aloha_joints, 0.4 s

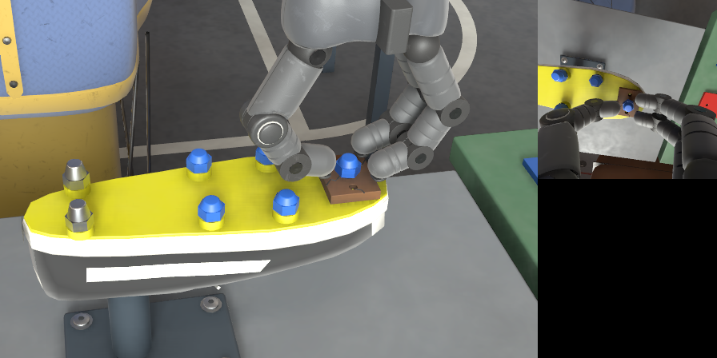R joints 120 -10 -93 94 -79 29 96, 549 333 178, 0 0 -100, -17 99 0, 20, tips 0 -22 159, 15 21 160, -15 21 160. Torso joints 549. Camera 1050 174 568, -77 16 -61, 17 99 4
[2.102, -0.173, -1.626, 1.639, -1.381, 0.504, 1.680, 0.13, 0.000, -0.022, 0.159, 0.015, 0.021, 0.160, -0.015, 0.021, 0.160, 0.549]

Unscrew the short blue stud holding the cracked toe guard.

[2.115, -0.173, -1.640, 1.643, -1.361, 0.520, 2.372, 0.13, 0.000, -0.022, 0.159, 0.015, 0.021, 0.160, -0.015, 0.021, 0.160, 0.548]
